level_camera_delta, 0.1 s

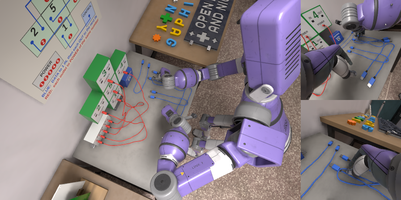R 47 1068 567, -32 94 9, 28 0 96, 3, tips 15 34 125, 16 60 125, 6 44 74, -10 40 67. L 111 996 294, 14 98 11, 61 0 -79, 13, tips 15 -27 125, 15 -66 125, 6 -43 75, -10 -40 66. Base. Camera 1094, -1 93 36, 100 1 0

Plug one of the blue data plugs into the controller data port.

R498509500500500500501t500500500i500500500m500500500r500501499 L500500500500500500501t500500500i499500500m500500499r500500500
